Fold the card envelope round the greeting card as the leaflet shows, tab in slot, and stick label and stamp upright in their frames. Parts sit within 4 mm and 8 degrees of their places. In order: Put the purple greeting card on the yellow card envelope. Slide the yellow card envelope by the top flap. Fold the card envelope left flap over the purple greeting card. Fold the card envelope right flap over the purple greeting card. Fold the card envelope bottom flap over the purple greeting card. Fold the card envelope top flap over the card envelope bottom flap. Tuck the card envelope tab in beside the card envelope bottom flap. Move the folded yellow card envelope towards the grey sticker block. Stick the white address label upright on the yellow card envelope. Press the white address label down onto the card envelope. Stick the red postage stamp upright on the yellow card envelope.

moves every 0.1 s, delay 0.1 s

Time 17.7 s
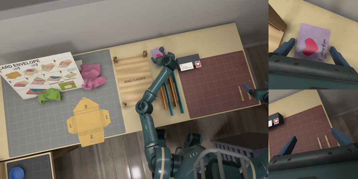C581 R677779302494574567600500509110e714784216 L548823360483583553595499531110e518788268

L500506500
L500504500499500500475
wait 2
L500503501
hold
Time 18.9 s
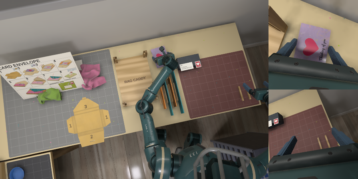C581 R677779302494574567600500509110e714784216 L548821360483584552595499531099e518787268

L500473500
L500473500
L500483500
hold
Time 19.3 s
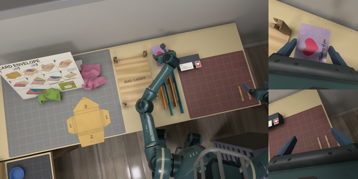C581 R677779302494574567600500509110e714784216 L548810360483584552595499531099e518782270

L500500500
hold
R499500501 L500497500
R492500504 L500486500
R484500508500501500500 L501475499500502500500
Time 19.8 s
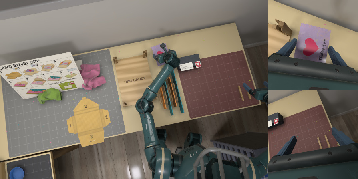C581 R676779302494574567600500509110e713784217 L548808360483584552595500531099e518780270

R480501509 L503473494500507500500
R480501510500501500500 L505479489499513500500
R480501510499501500500 L506487485499517500500
R480500510499502500500 L507495483500518500500
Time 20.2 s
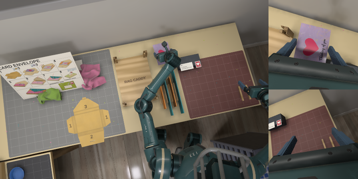C581 R668779307495574567600500508110e708784225 L550798357490584554598500518099e513778269

R480500509 L508500483500518500500
R480500509500501500500 L508500483500519500500
R480501509500501500500 L508499483499519500500
R480501510500501500500 L507500482499519500500
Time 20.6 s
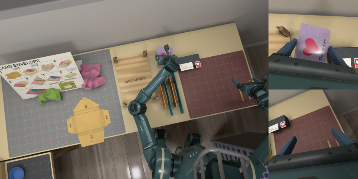C581 R661779310496575566600500506110e704784231 L553797350503584555600500495099e507780267

R480500510500501500500 L508499482500518500500
R480500509500501500500 L508499482500518500500
R480500509500501500500 L508500482499519500500
R480500510500501500500 L508500482499519499500
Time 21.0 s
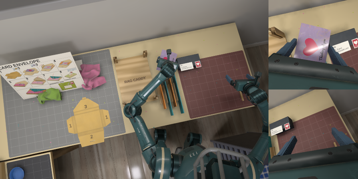C581 R652779314497575566600500504110e698783237 L556797342517584552595501468099e500782264

R480501510500502500500 L507499482500519499500
R479501509 L508500482500519500500
R480500509500501500500 L508500482500518500500
R480500510499501500500 L508500481499518500500
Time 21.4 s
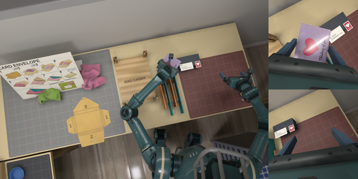C581 R643779318499575566600500502110e691782243 L559797335531584545582500442099e496784261

R480500510 L507500481499519500500
R480500510500501500500 L507500481500519500500
R480501509 L507499481500519500500
R480500509500501500500 L507499482499518500500
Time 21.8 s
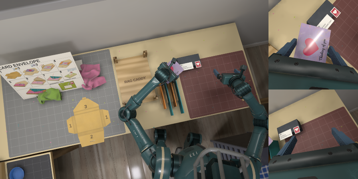C581 R635780323500576565600500500110e684780248 L562797327542584535563500422099e493785259

R480500509500501500500 L507500482499518499500e501505499
R480501510500502500500 L507501481500519499500
R480501510 L507500481500519500500
R480500509500501500500 L506500481500519500500
